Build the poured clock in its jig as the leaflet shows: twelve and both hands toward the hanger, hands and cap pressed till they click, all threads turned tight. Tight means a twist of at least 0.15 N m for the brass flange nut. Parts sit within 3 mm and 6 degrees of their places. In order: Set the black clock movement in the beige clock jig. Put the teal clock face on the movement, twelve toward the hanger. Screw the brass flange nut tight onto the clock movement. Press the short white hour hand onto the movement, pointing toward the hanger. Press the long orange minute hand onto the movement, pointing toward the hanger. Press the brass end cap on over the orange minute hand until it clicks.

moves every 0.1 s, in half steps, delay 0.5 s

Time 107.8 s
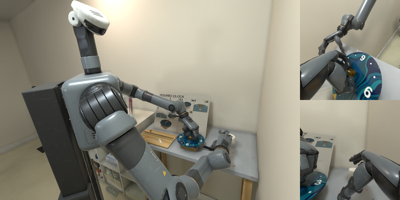C517 R580627433505560580571441539096t517487622i529604624m506607625r482607621e502591325 L550633452498600501426498567014t517475608i526433608m506457574r487460567e456562506

L498500502502388500500
L498500500502388500500
L498500498502390500500t500497500i500502501
L498500496502390500500t500495500i500504501e559530398
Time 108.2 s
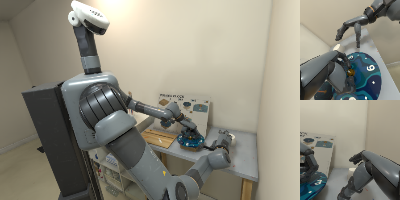C517 R580627433505560580571441539096t517487622i529604624m506607625r482607621e502591325 L549633452499600499400499501014t517475608i526433608m506457574r487460567e446580495

L498500496502396502500i500505500
L498500498502434502500t500502500i500505500
L498500498502476502500t500500499i500502499
Lt501496497i500504497m500500498r500500497
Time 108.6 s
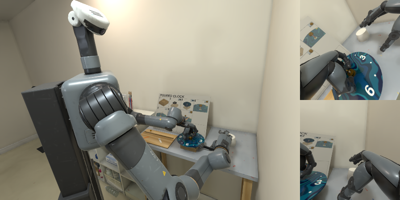C517 R580627433506560580571441539096t517487622i529604624m506607625r482607621e502591325 L549632452500600499432499427013t517475608i526433609m506457574r487460567e451594473

L498500500502508500500t501491497i500507496m500500497
L502500500502546500500m500500497r500500497
L502502502500586500500t500492498i499507497m500500497r500500497e451488584
L502502502500606498500i499508497m500500497r500500497
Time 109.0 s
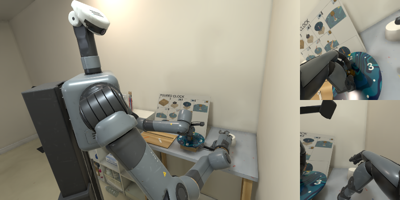C517 R581628433505560580571441539096t517487622i529604624m506607625r482607621e502591325 L549632451500600499475499403009t517473608i525438609m506457574r487460567e459596460

L502502502500610498500t502492497m500500497r500500497
L502502502500610500500m500500497r500500497e459450601
L502504500500610500500
L502504498500610500500m500500497r500499497
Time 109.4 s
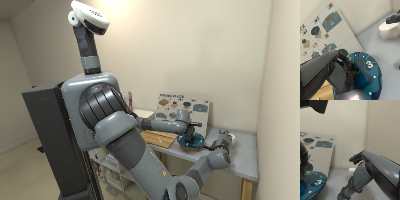C517 R580627433505560580571441539096t517487622i529604624m506607625r482607621e502591325 L549632451500600500445500416006t517470607i525439608m506457571r487459563e454595469

L500504498498610500500
L500504496498604500500
L500504496498594500500t502493498i499507497m500499498r500499499
L500504498500590500500
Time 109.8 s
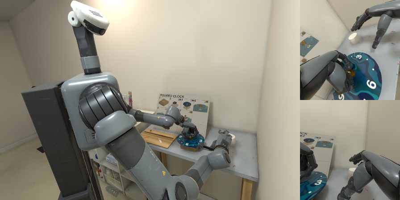C517 R580627433506560580571441539096t517487622i529604624m506607625r482607621e502591325 L549632452500600501401500483006t517470607i525439609m506456567r487459559e446585490

L500504498500588500500
L500506498500590502500r500499500
L500504498500598502500
L500504496500608500500
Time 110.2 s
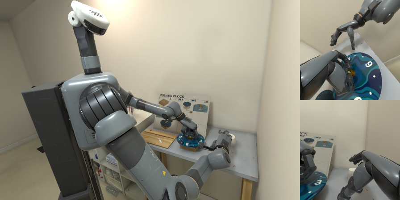C517 R580627433506560580571441539096t517487622i529604624m506607625r482607621e502591325 L550632452500600501417500556006t516470607i525439609m506456565r487458557e453566505

L500504496498612500500
L498504496500612502500
L498506496502610502500
L498506496502610502500
